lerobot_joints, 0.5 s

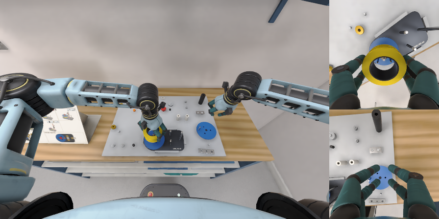R joints 100 68 -104 123 -105 75 -29, 464 -257 146, 29 -2 -96, -7 -100 0, 16, tips 19 -16 131, 19 16 131, -19 17 131, -19 -16 131. L joints 93 30 -100 117 -91 82 -39, 368 54 116, -1 1 -100, -58 -82 -1, 76, tips 19 46 131, 19 -46 132, -19 -46 131, -19 46 132. Torso joints 746. Base. Head 0 52. Camera 129 -1 580, 62 0 -78, 0 -100 0
{"right_j1.pos": 99.9, "right_j2.pos": 68.3, "right_j3.pos": -104.0, "right_j4.pos": 122.9, "right_j5.pos": -104.6, "right_j6.pos": 75.1, "right_j7.pos": -29.2, "right_grip.pos": 15, "right_thumb_x.pos": 18.6, "right_thumb_y.pos": -16.2, "right_thumb_z.pos": 131.1, "right_index_x.pos": 18.6, "right_index_y.pos": 16.3, "right_index_z.pos": 130.9, "right_middle_x.pos": -18.6, "right_middle_y.pos": 16.5, "right_middle_z.pos": 131.2, "right_ring_x.pos": -18.6, "right_ring_y.pos": -16.5, "right_ring_z.pos": 131.2, "left_j1.pos": 93.5, "left_j2.pos": 30.3, "left_j3.pos": -100.2, "left_j4.pos": 117.0, "left_j5.pos": -90.9, "left_j6.pos": 81.8, "left_j7.pos": -38.7, "left_grip.pos": 68, "left_thumb_x.pos": 19.0, "left_thumb_y.pos": 46.0, "left_thumb_z.pos": 131.3, "left_index_x.pos": 18.6, "left_index_y.pos": -46.1, "left_index_z.pos": 131.7, "left_middle_x.pos": -18.6, "left_middle_y.pos": -46.4, "left_middle_z.pos": 131.4, "left_ring_x.pos": -18.6, "left_ring_y.pos": 46.3, "left_ring_z.pos": 131.6, "t1.pos": 746.4, "forward.pos": 0.0, "left.pos": 0.0, "turn_left.pos": 0.0, "pan.pos": 0.1, "tilt.pos": 51.5}

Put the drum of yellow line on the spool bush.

{"right_j1.pos": 99.9, "right_j2.pos": 68.3, "right_j3.pos": -104.0, "right_j4.pos": 123.0, "right_j5.pos": -104.6, "right_j6.pos": 75.1, "right_j7.pos": -29.2, "right_grip.pos": 15, "right_thumb_x.pos": 18.6, "right_thumb_y.pos": -16.4, "right_thumb_z.pos": 131.2, "right_index_x.pos": 18.6, "right_index_y.pos": 17.3, "right_index_z.pos": 131.5, "right_middle_x.pos": -18.6, "right_middle_y.pos": 16.7, "right_middle_z.pos": 131.2, "right_ring_x.pos": -18.6, "right_ring_y.pos": -16.7, "right_ring_z.pos": 131.2, "left_j1.pos": 92.5, "left_j2.pos": 30.5, "left_j3.pos": -100.9, "left_j4.pos": 116.7, "left_j5.pos": -92.1, "left_j6.pos": 80.7, "left_j7.pos": -39.1, "left_grip.pos": 55, "left_thumb_x.pos": 18.7, "left_thumb_y.pos": 34.9, "left_thumb_z.pos": 131.1, "left_index_x.pos": 18.6, "left_index_y.pos": -28.3, "left_index_z.pos": 131.5, "left_middle_x.pos": -18.6, "left_middle_y.pos": -27.1, "left_middle_z.pos": 130.9, "left_ring_x.pos": -18.6, "left_ring_y.pos": 28.1, "left_ring_z.pos": 131.3, "t1.pos": 746.5, "forward.pos": 0.0, "left.pos": 0.1, "turn_left.pos": 0.0, "pan.pos": 0.1, "tilt.pos": 51.5}
